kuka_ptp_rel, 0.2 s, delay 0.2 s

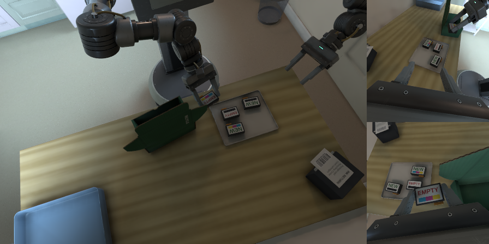R joints 107 9 -104 110 -70 -28 -5, 582 -17 128, 63 17 -76, 26 -97 0, 67. L joints 81 53 -62 79 -70 29 41, 622 296 171, 23 -77 -59, -97 -19 -12, 66. Torso joints 628. Base. Camera 945 -166 872, -38 4 -92, 31 95 -9

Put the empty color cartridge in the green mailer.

R: PTP_REL {A1 -0.29, A2 5.30, A3 -0.68, A4 1.53, A5 0.93, A6 -0.64, A7 -2.75}
R: GRIP(63.0)
L: PTP_REL {A1 -0.02, A2 -0.03, A3 0.03, A4 -0.13, A5 -0.07, A6 0.13, A7 0.12}
